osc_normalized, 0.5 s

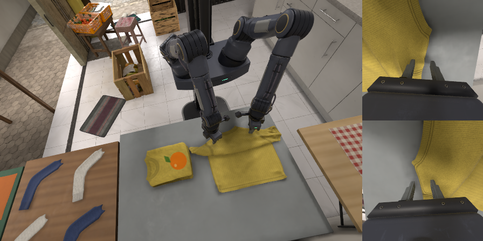R 479 -113 27, 0 0 -100, 93 37 0, 41. L 473 113 27, 0 0 -100, -94 33 0, 40. Base. Camera 866 -241 911, -53 -1 -85, 20 97 -14

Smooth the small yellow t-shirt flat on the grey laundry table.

[-0.002, 0.003, -0.077, 0.006, 0.005, 0.010, 0.26, -0.002, 0.002, -0.076, -0.004, -0.011, -0.006, 0.27, 0.000, 0.000, 0.000]
